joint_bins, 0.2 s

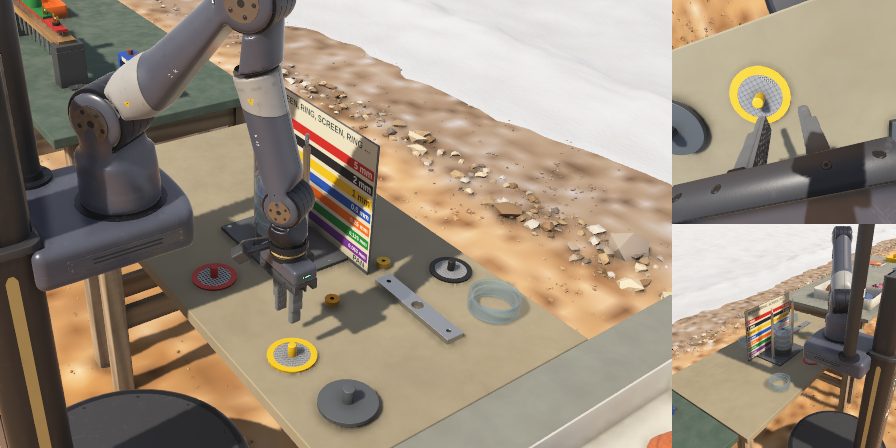R joints 57 53 112 1 15 -59, 241 -281 81, 1 0 -100, -2 100 0, 34. Torso joints 580. Base. Camera -381 -1228 975, 51 67 -53, 81 -58 5

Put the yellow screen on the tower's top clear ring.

139 138 115 130 131 116 79 128 128 128 128
